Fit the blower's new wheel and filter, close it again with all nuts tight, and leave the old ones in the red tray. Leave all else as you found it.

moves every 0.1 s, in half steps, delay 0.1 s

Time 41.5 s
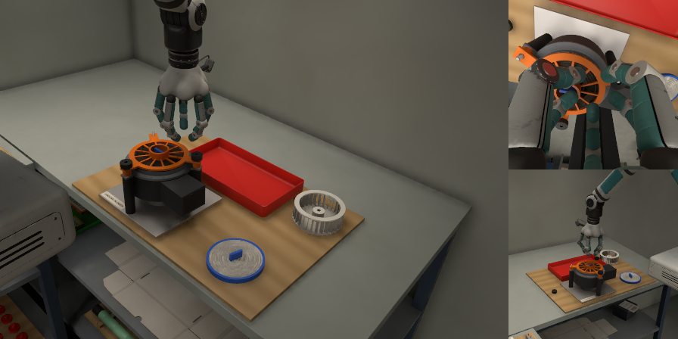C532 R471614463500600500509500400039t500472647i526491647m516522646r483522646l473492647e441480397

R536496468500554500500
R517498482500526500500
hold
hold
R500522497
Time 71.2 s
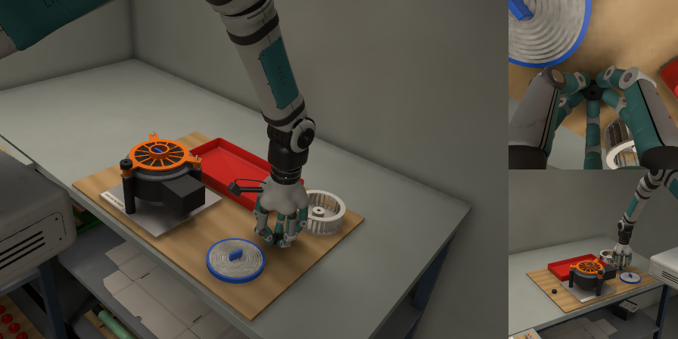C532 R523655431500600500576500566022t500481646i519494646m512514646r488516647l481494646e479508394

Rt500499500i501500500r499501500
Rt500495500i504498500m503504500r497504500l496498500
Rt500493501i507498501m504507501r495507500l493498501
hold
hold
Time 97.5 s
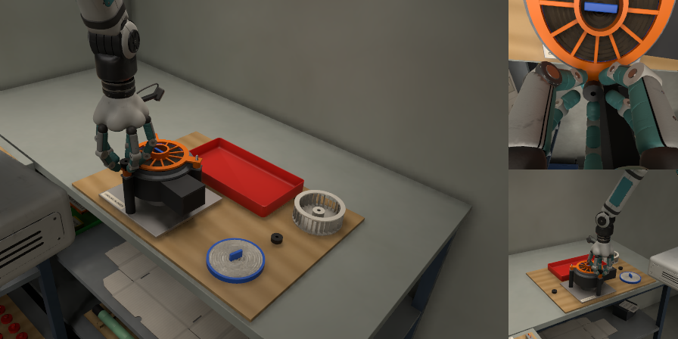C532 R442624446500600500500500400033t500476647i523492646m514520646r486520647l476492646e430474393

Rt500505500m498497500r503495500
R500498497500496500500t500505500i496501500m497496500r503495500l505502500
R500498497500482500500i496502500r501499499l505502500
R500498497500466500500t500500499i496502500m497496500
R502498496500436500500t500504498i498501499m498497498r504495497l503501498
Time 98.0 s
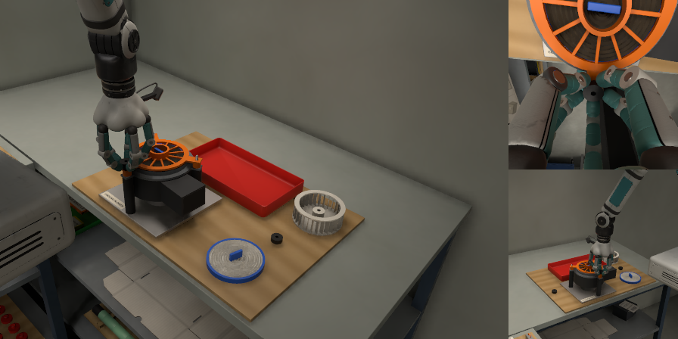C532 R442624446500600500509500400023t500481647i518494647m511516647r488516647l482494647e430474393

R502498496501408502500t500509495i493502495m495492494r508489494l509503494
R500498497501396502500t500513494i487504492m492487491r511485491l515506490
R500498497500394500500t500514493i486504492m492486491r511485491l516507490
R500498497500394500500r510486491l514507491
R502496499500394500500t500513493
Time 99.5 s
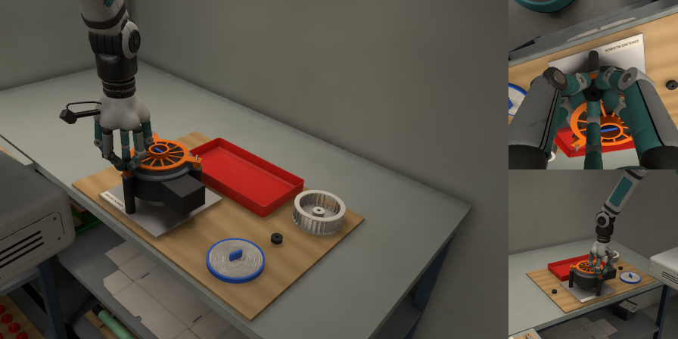C532 R442624445500600500528500596020t500482647i517494645m511515645r490515647l484494646e430474393

R500496497500394500500
R500496497500394500500
R500496497500394500500
R500496497500392500500m493486492r507485491l514507492
R500496497500392500500
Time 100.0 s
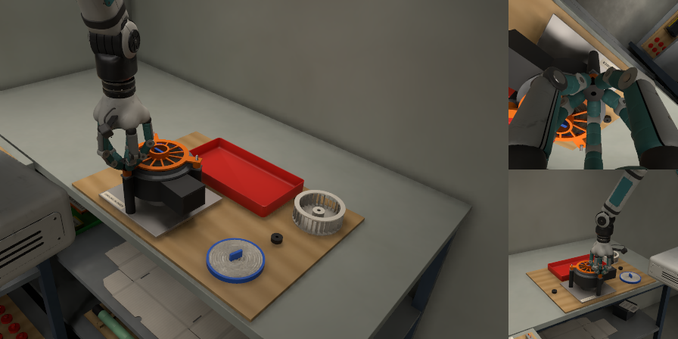C532 R442624446500600500435500576020t500482647i517494645m511515645r490515647l484494646e430474393

R500496497500394500500
R500496497500394500500
R500494497500394500500
R500494497500394500500
R500494497500394500500
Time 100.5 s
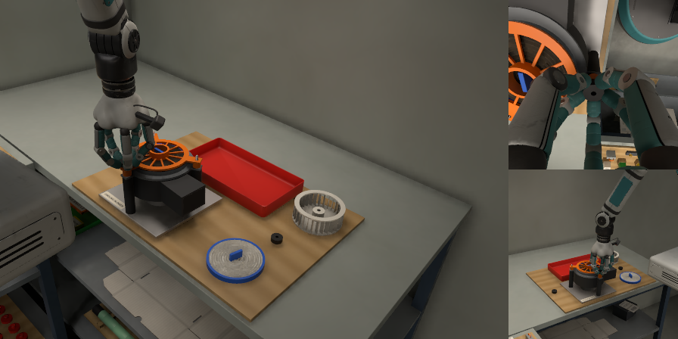C532 R442623446500600500401500486020t500482647i517494645m511515646r490515647l484494646e430474393

R502496496500392500500
R500496497500392500500i487505493r507484491
R500496497500414500500
R500498497500456500500
R502498496
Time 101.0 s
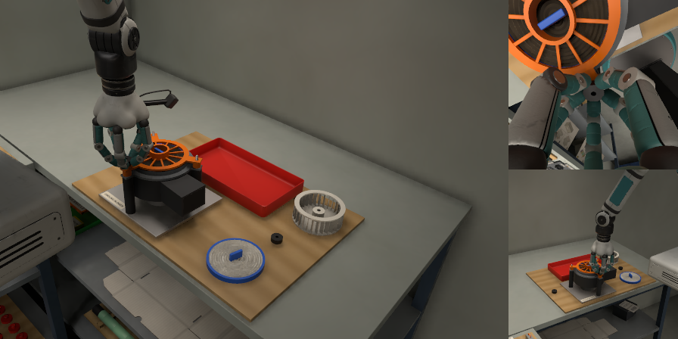C532 R442622446500600500456500410020t500482647i517494645m511515646r490515647l484495646e429474392

Rt500511494i489504494m495488493r505486493l512506493
Rt500509496i492503496m496490495r503488495l509505495
R500490497t500510495r503488494
R500474497l510505494
R497462502500506500500
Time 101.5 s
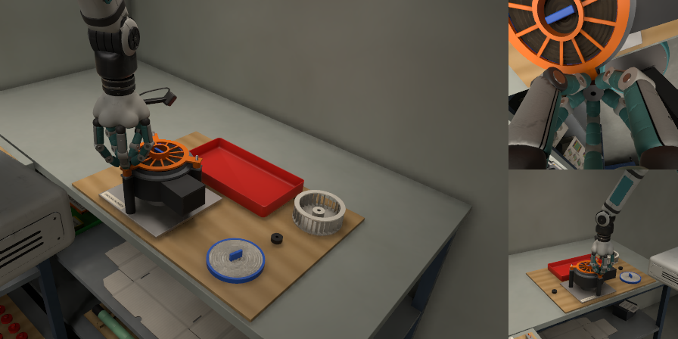C532 R442622446500600500458500409020t500482647i517494646m511515646r490515647l483494646e429473392

R494460515500518500500
R486470531500538500500
R479484549500566500500
R473496561500586500500i491503495m496489494r504487494
R469502569501592502500t500512494i489503494m495488493r505486493l512506493
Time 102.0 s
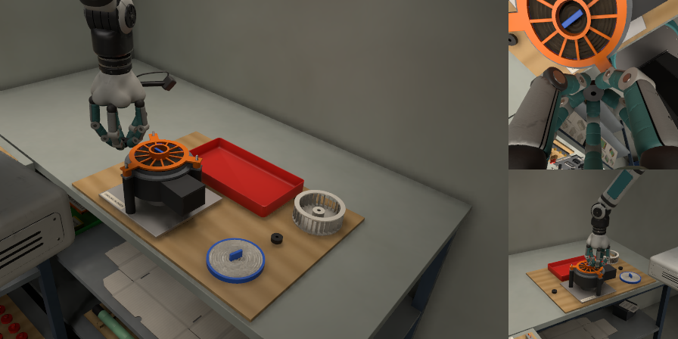C532 R438614454500600500427500431020t500482647i517494646m511515646r490515647l484494646e426473392

R468504570501592502500t500514493i487504493m493486492r506484492l514506491
R467506573500594500500r506484491l515506491
R467508573502594499500
R469516569502596499500
R475526557501600502500
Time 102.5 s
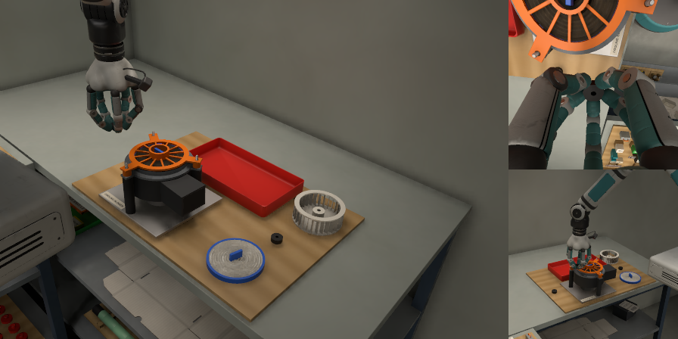C532 R430616473500600499400500503020t500482647i517494646m511515646r490514647l484494646e423480401

R480540543501602502500
R488558527502602499500
R494574515502600499500
R496588505503586500500
R499592498501564502500
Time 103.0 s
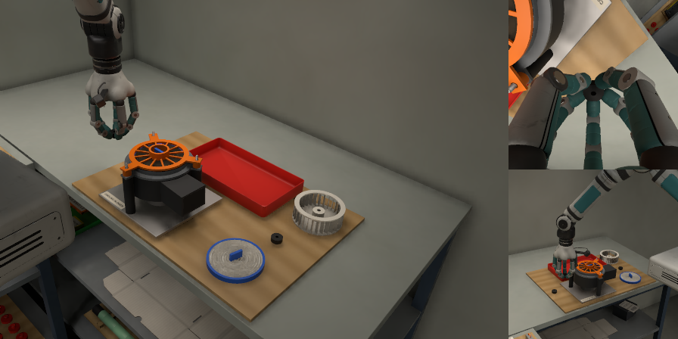C532 R425630484501600499443501582020t500482647i517494646m511515646r490514647l484494646e422493413

R500588497501534502500
R502578496
R502562496
R499544496502500499500
R500522497
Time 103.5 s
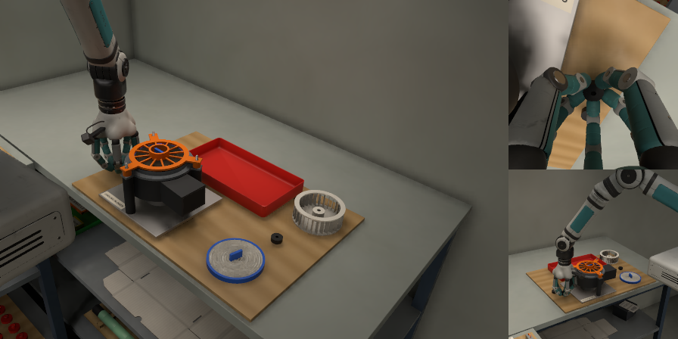C532 R425654484500600499470500595020t500482647i517494646m511515646r490514647l484494646e422510423

hold
hold
Rr506486492l513507491
Rt500506497i494502497m497493497r503493497l507503497
R500498497500498500500t500499500i500500501m499500500r500499500l500499500
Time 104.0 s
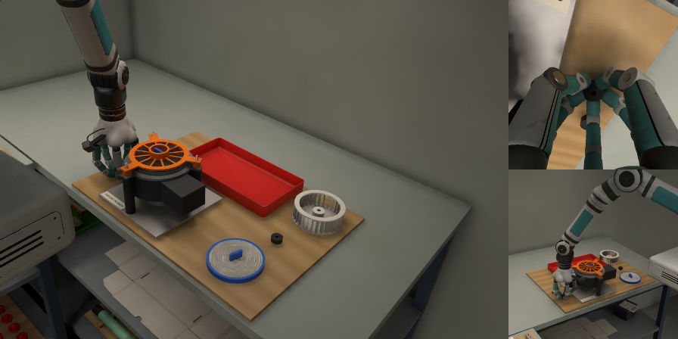C532 R425656484500600500470500595020t500482647i517494646m511515646r490515647l484494646e422511423

Ri501500500m500501500r499500500
R500498497500500500500r499500500l499500500
Rt500500499i501500499m501500499r499501499
Rt500499499i501499499m501501499l499500499
Rt500494500i505498500m504504500r496505499l495499499
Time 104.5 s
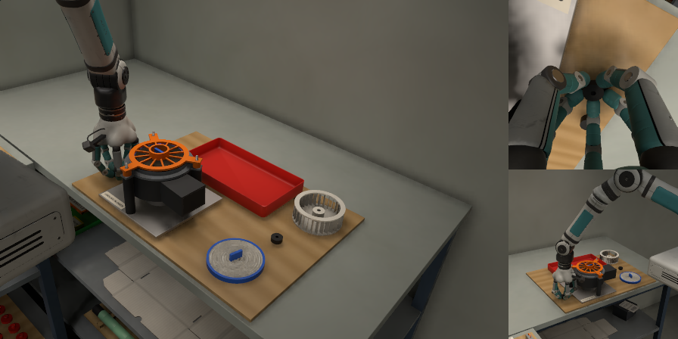C532 R425656484500600500470500595024t500480647i519494646m511516646r489516647l482493647e422511423

R500494497t500490500i509497501m506508501r494508500l491498500
R500482497t500490500i511497501m507509501r493509500l489497500
R500466497t500490500i512497501m507510501r493509501l488497501
R500440497t500492500i510497500m506508500r495507500l490497500
R499416498t500495500i506498500m503504500
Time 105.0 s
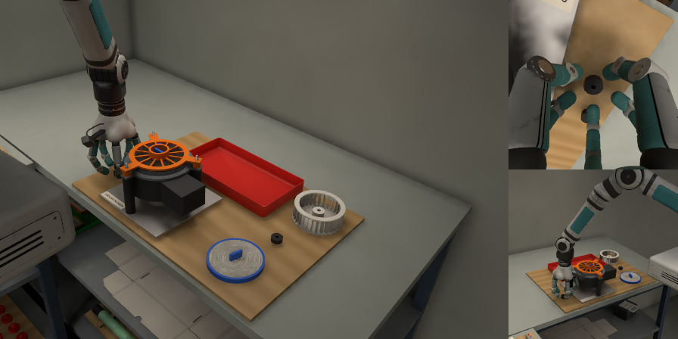C532 R425651484500600500470500595051t500466647i531490647m520527647r481526647l469490647e422508422

R500396497500492500500i502499500l497499500
R502388496500482500500
R510396493500474500500
R519414485498468501500
R535436473498466501500
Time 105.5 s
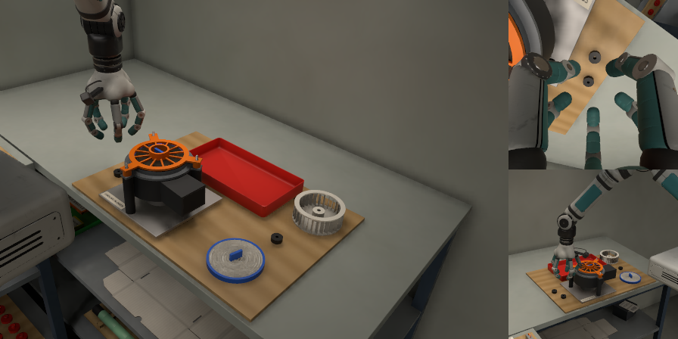C532 R426624483500600500456500590057t500463647i535488647m522530647r479529646l465488646e422491411

R553454460500466500500
R572472446500464500500
R584484436499464498500
R584490436499464498500
R575490443500466500500
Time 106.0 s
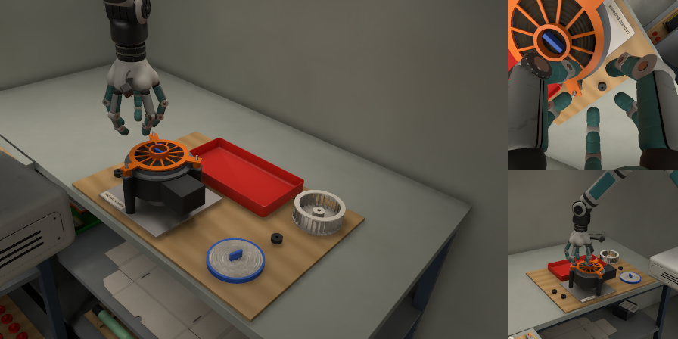C532 R444615470500600500429500570057t500463647i535488647m522530647r479529646l465488646e429480401

R559492455500474500500
R543494467499480498500
R523496480
hold
R500498497500500500500
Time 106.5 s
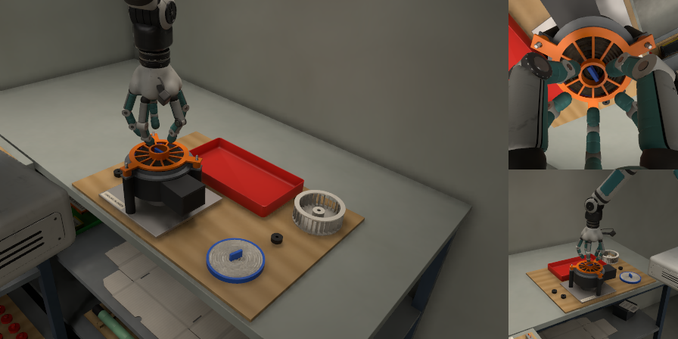C532 R455614462500600500417500556057t500463647i535488647m522530647r479529646l465488646e435477395

hold
hold
R500522497
R500544497
R500550497
R500540497
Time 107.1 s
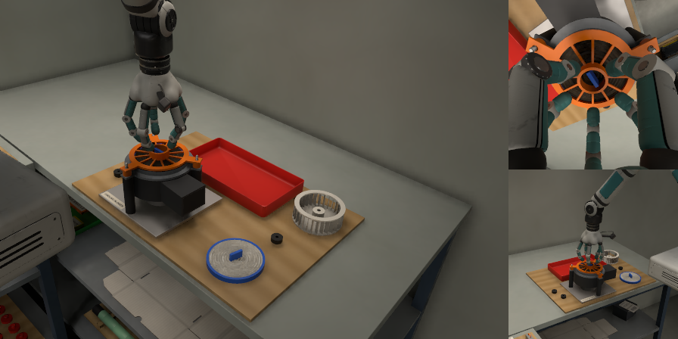C532 R455620462500600499417500556057t500463647i535488647m522530647r479529646l465488646e436481399

R500522497
hold
hold
Rt500502500i499501500m499498500r501499500l501501500
Rt500506500i495502500m497496500r503496500l505502500
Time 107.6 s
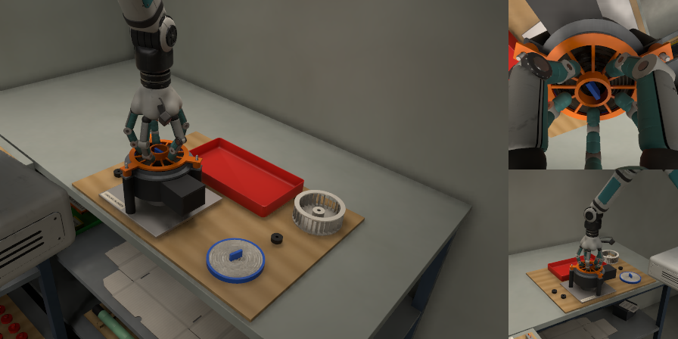C532 R455625462500600500417500556057t500463647i535488647m521530647r479529646l465488646e436482401

Rt500509500i492503500m495493500r505494500l508503500
Rt500505500i490503500m497496500r506492500l510503500
Rt500506500i495502500m497496500r503496500l505502500
Ri496501500m497496500l504501500
Rt500505498i494502497m496494497r503495497l506502497
Rt500509495i487504493m492490493r508488493l513504493
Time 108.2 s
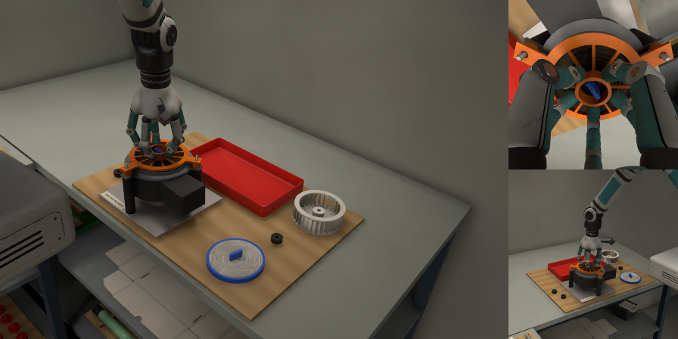C532 R455625462500600500417500556041t500472647i527491647m517523647r483524647l473491647e436482401

R500496497t500513493i482506490m489486490r511484490l518506490
R500480497t500512494i483505491m490487492r510485491l517506491
R500462497m491487493r510486492l516506492
R500448497
R499442498
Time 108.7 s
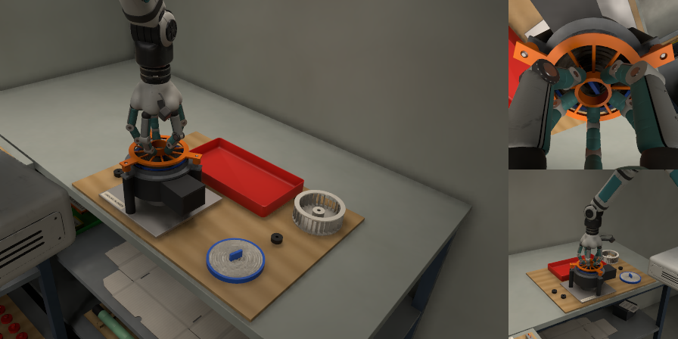C532 R455621462500600500417500556038t500473646i526492646m516522645r484522646l475492646e436480399

R489446506
R478460517
R459476536
R445490550
R430498563
